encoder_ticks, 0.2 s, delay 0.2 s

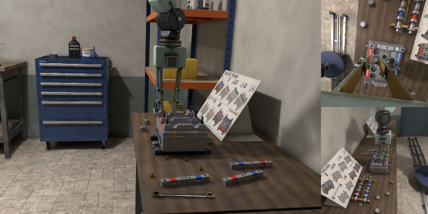R joints 62 49 97 0 33 -62, 419 -721 155, 0 0 -100, 1 -100 0, 37. Torso joints 224. Base. Camera -716 -543 427, 96 -13 -23, -12 -99 3
2749,2608,3157,2048,2423,1339,37,224,0,0,2048

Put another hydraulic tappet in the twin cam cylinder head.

2688,2578,3147,2046,2467,1400,48,224,0,0,2048
